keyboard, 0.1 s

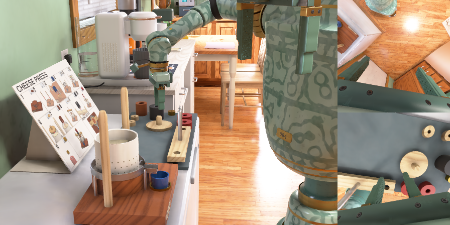R -38 417 1392, 0 100 0, -27 0 96, 43. L 144 106 575, 0 100 0, 48 0 -88, 110. Base. Camera 1375, 0 31 95, 100 1 0

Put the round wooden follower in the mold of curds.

R> a2 f7 w19 e1
